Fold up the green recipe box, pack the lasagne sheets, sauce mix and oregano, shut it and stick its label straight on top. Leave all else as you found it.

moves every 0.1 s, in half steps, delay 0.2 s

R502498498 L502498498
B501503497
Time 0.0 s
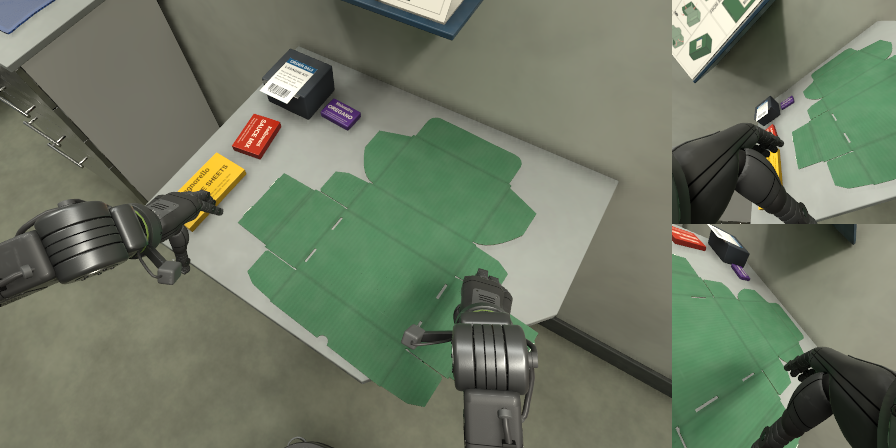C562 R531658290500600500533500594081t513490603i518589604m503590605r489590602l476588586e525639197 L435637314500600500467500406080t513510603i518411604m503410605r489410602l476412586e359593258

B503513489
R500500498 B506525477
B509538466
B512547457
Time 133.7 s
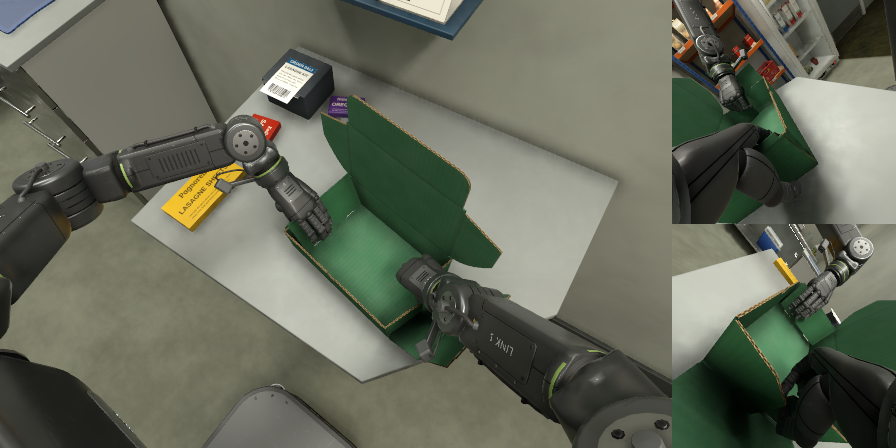C562 R517679306515598512435500576000t506526592i517537590m506538550r492536544l482535543e542580238 L465679339503600497426504567046t513476604i517420605m503414605r489410602l477413586e381630330

L508504498501500494500
L508504498505502493500t500499500
L508506498507502492500t501500499i500504500m501502500r500501500l500501500
L510506498508502492500t502488496i500510501m501506501r500503501l500501501
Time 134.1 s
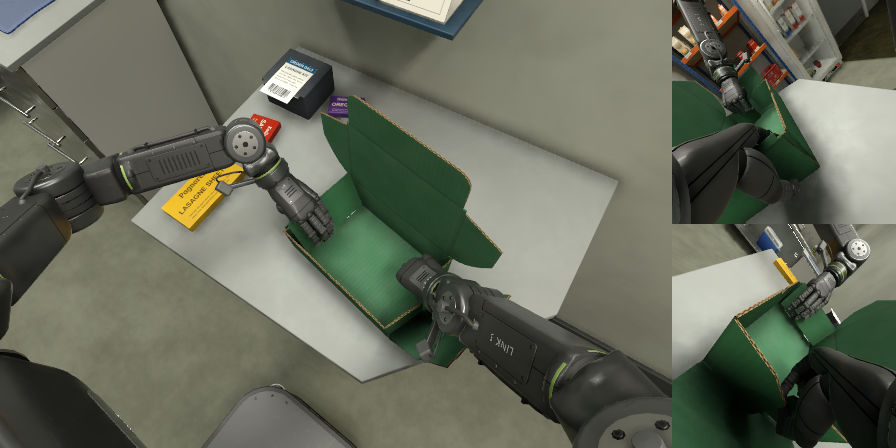C562 R517679306515598512435500576000t506526592i517537590m506538550r492536544l482535543e542580238 L466680338507600497426508567044t512474604i518420605m503414605r489410602l477413586e380631330

L510506498508502492500t503475488i500518500m500510500r500505501l500502501
L510504498508502492500t504468482i499522499m500512500r500506501l499503501
L512504497508504490500l499501501
L515504495508504490500t504470483i499518497m500509499r500504500l500499499
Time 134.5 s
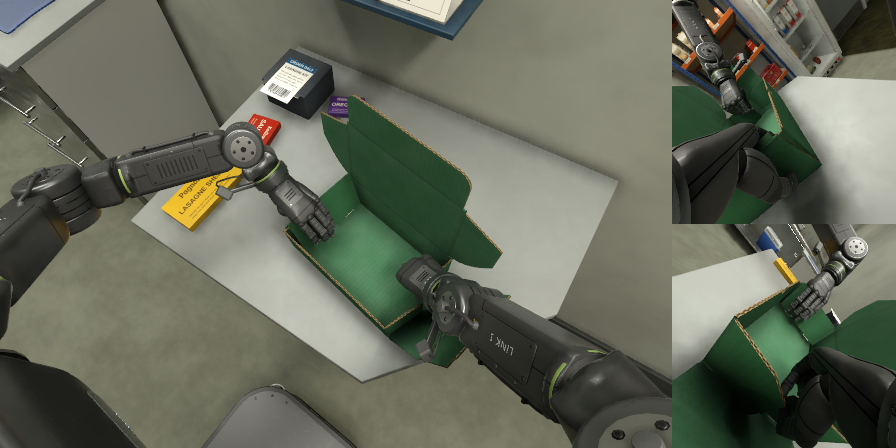C562 R517679306515598512435500576000t506526592i517537590m506538550r492536544l482535543e542580238 L466680339512599501427508568026t514466601i518431606m503423605r489414603l477416588e379631329

L519502492508504490500t504470483i500518496m500507499r500503500l500511504
L518502490507504492500r500503500l500499499
L520502489506504490500r500503500l500511504
L518504490506504490500t503469481i499520495m500504499r500503500
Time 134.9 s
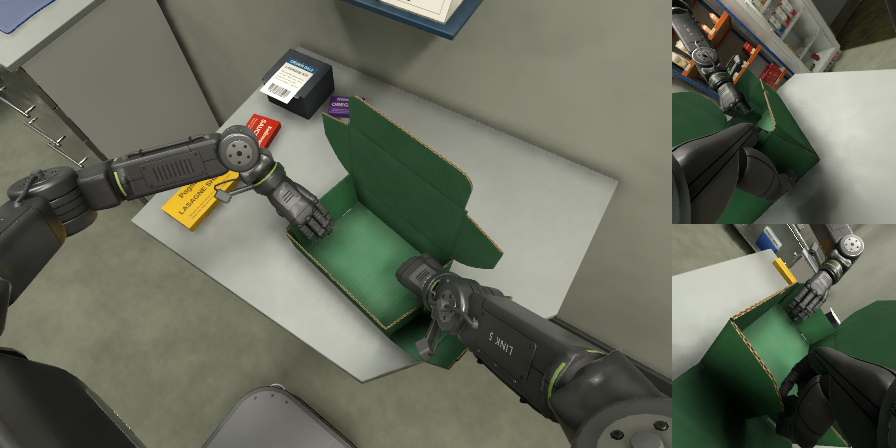C562 R517679306515598512436500577000t507526593i517538590m506538550r491536545l482535543e542581238 L467681339517598506429508570017t515464602i519435605m503432604r489419603l477422590e378632328

L515506493r500503500
L510508498r500504500
L508512498m500502500
L508514500r500504500
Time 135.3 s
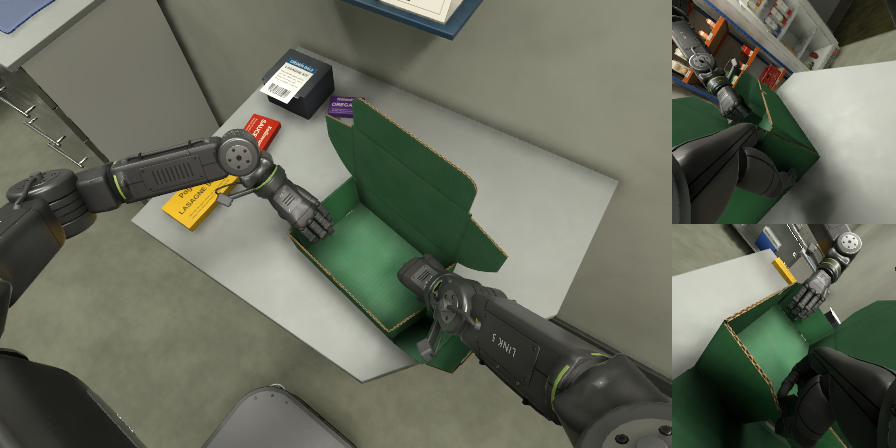C562 R517679306514598512436500577000t507526593i517538590m506538550r491536545l482535543e543581237 L468681338520598508430508571015t516463602i519436605m503434604r489423603l477429592e377632328

L506516501r500504499l500499500
L504518501r500504499
Lr500505499
L506518501r500506500
